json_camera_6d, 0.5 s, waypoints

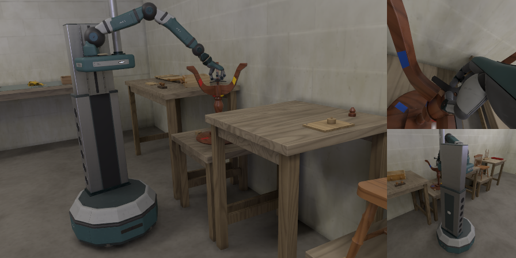R 155 -304 1961, 6 90 42, 100 -4 -6, 6, tips 17 31 107, 18 59 109, 7 45 63. Base. Camera 1154, -6 -96 -26
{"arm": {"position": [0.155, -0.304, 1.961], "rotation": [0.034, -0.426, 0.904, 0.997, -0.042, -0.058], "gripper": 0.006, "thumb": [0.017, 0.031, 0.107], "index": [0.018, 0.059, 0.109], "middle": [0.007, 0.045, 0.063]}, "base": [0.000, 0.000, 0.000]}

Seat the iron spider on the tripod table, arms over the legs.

{"arm": {"position": [0.155, -0.299, 1.961], "rotation": [0.050, -0.436, 0.898, 0.996, -0.043, -0.076], "gripper": 0.000, "thumb": [0.016, 0.034, 0.104], "index": [0.019, 0.053, 0.105], "middle": [0.007, 0.045, 0.063]}, "base": [0.000, 0.000, 0.000]}
